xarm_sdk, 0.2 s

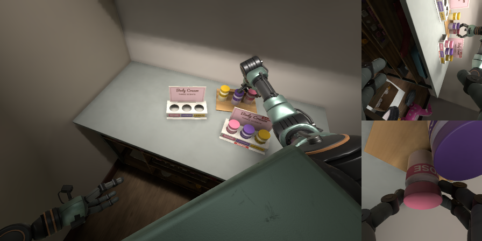R 497 -666 868, 4 -50 -87, 100 9 -1, 42, tips 0 -29 145, 12 29 146, -12 30 146. L 315 106 919, 18 -87 -47, 4 -47 88, 100, tips 0 59 145, 12 -58 147, -12 -58 147. Base. Camera 118 -34 1464, 52 -26 -81, -45 -89 0
right.set_servo_cartesian([496.7, -666.5, 867.5, -179.7, 30.1, 95.4])
right.set_gripper_position(282)
right.move_thumb(0.0, -29.5, 145.3)
right.move_index(11.5, 29.2, 146.3)
right.move_middle(-11.5, 29.8, 146.5)
left.set_servo_cartesian([314.5, 106.3, 918.9, 117.9, -3.1, 10.3])
left.set_gripper_position(671)
left.move_thumb(0.0, 58.8, 145.4)
left.move_index(11.5, -57.7, 146.9)
left.move_middle(-11.5, -58.1, 146.7)
base.move(0.0, 0.0, 0.0)

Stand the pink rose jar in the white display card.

right.set_servo_cartesian([496.6, -666.3, 868.2, -179.7, 30.1, 95.4])
right.set_gripper_position(181)
right.move_thumb(0.0, -7.8, 137.7)
right.move_index(11.5, 11.4, 141.5)
right.move_middle(-11.5, 11.9, 141.7)
left.set_servo_cartesian([314.4, 106.6, 918.9, 117.9, -3.1, 10.3])
left.set_gripper_position(672)
left.move_thumb(0.0, 59.2, 145.9)
left.move_index(11.5, -57.6, 146.6)
left.move_middle(-11.5, -58.4, 147.0)
